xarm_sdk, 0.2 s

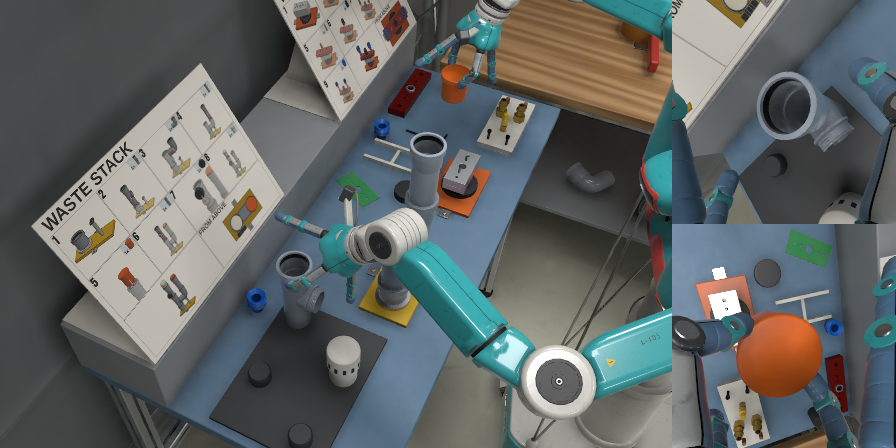R 500 -213 303, 33 13 -94, 36 -93 -1, 50, tips 0 -35 122, 81 0 120, 0 28 123, -81 0 120. L 687 219 212, 66 -24 -71, -34 -94 1, 108, tips 0 61 123, 92 0 112, 0 -61 123, -96 0 108. Base. Camera 492 937 1149, 14 -64 -75, -98 -21 0
right.set_servo_cartesian([499.9, -213.0, 302.7, -179.6, -20.6, 21.0])
right.set_gripper_position(338)
right.move_thumb(0.0, -35.0, 122.4)
right.move_index(81.5, 0.0, 119.7)
right.move_middle(0.0, 28.5, 122.7)
right.move_ring(-81.4, 0.0, 119.8)
left.set_servo_cartesian([686.9, 219.0, 211.9, 179.5, -44.8, -19.6])
left.set_gripper_position(730)
left.move_thumb(0.0, 61.0, 122.8)
left.move_index(92.5, 0.0, 111.8)
left.move_middle(0.0, -60.7, 122.7)
left.move_ring(-96.2, 0.0, 108.4)
base.move(0.0, 0.0, 0.0)

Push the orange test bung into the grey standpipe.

right.set_servo_cartesian([503.3, -170.2, 331.1, -179.7, -21.1, 26.3])
right.set_gripper_position(238)
right.move_thumb(0.0, 1.6, 102.5)
right.move_index(84.9, 0.0, 117.2)
right.move_middle(0.0, -18.2, 84.7)
right.move_ring(-84.9, 0.0, 117.3)
left.set_servo_cartesian([686.8, 219.0, 212.1, 179.5, -44.8, -19.6])
left.set_gripper_position(734)
left.move_thumb(0.0, 61.1, 122.8)
left.move_index(95.4, 0.0, 109.1)
left.move_middle(0.0, -61.6, 123.1)
left.move_ring(-96.3, 0.0, 108.4)
